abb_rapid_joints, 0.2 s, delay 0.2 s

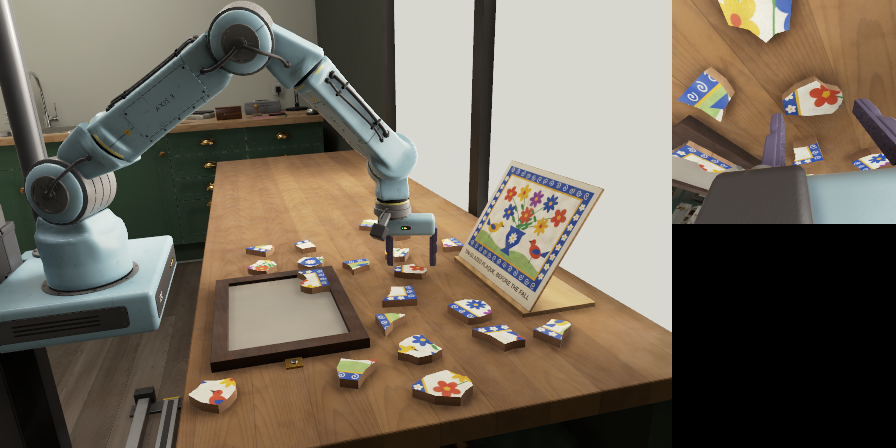R joints 18 51 16 90 -32 49 -76, 627 -82 37, 0 0 -100, 94 -34 0, 69. Torso joints 507. Base. Camera 358 -933 397, 18 94 -30, 98 -20 -5
MoveAbsJ [18.5,50.8,16.4,90.2,-32.2,48.5,-75.8], vmax, fine, tool0;
g_MoveTo 68.6;
Set_torso [506.7];
Set_base [0.0,0.0,0.0];

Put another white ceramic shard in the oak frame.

MoveAbsJ [18.2,52.4,16.0,90.1,-32.2,46.8,-75.0], vmax, fine, tool0;
g_MoveTo 28.6;
